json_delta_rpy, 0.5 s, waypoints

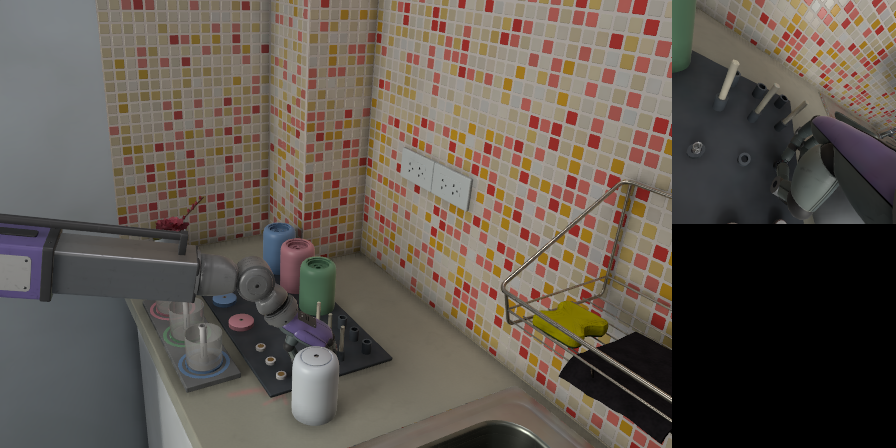R 694 -445 15, 0 0 -100, 72 -70 0, 0, tips 18 37 104, 20 55 103, 6 33 79, -8 29 72, -17 30 63. Base. Camera -36 -1105 746, 70 59 -40, 66 -75 5

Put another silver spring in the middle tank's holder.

{"arm": {"position": {"x": -31.4, "y": 79.1, "z": 50.0}, "rotation": {"roll": 0.0, "pitch": 0.0, "yaw": -9.4}, "thumb": {"thumb_x": 0.0, "thumb_y": 2.6, "thumb_z": -2.1}, "index": {"index_x": 0.6, "index_y": -3.9, "index_z": -2.0}, "middle": {"middle_x": 0.0, "middle_y": -0.7, "middle_z": -4.1}, "ring": {"ring_x": 0.1, "ring_y": -1.4, "ring_z": -5.4}, "little": {"little_x": 0.6, "little_y": 0.6, "little_z": -2.4}}, "base": {"forward": -1.2, "left": -0.3, "turn_left": 0.0}}
